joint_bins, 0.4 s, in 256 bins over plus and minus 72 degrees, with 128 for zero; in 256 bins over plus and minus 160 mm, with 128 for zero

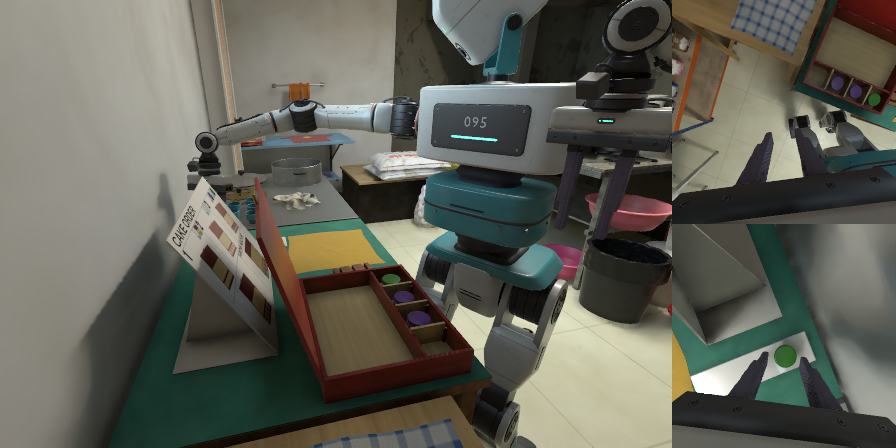R joints 98 67 -120 45 118 -72 -58, 478 -641 860, 14 10 -98, 50 -87 -1, 57. L joints 103 64 -67 136 -60 109 -101, 270 240 1059, 0 0 -100, 0 -100 0, 40. Torso joints 344. Base. Camera 854 331 1260, -63 -68 -38, -73 69 -2

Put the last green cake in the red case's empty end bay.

126 127 128 125 130 129 126 113 128 128 128 128 128 128 128 79 128 128 128 128
